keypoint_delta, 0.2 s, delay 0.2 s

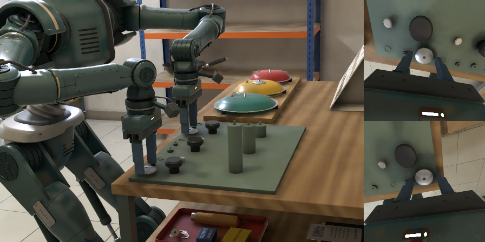R -106 427 1157, 0 100 -1, -34 -1 -94, 58. L -3 427 1440, 0 100 0, -34 0 -94, 58. Base. Camera 461, -2 28 96, 100 6 0

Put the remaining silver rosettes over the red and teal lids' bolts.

R500507501500499499500500499 L500507500
